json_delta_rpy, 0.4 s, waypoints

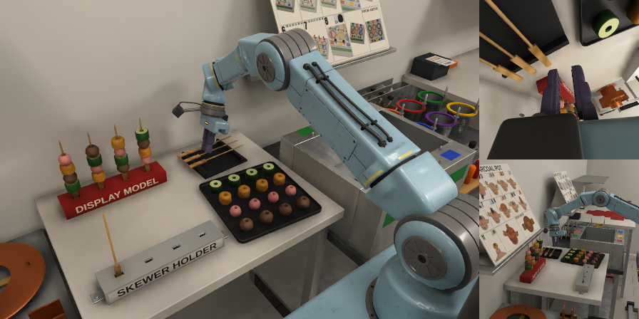R 696 37 85, -17 36 -92, -97 12 23, 15. Base. Camera -94 481 669, 67 -47 -57, -57 -82 0

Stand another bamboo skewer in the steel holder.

{"arm": {"position": {"x": 33.8, "y": -27.3, "z": -15.7}, "rotation": {"roll": 4.8, "pitch": -6.0, "yaw": 8.1}}}
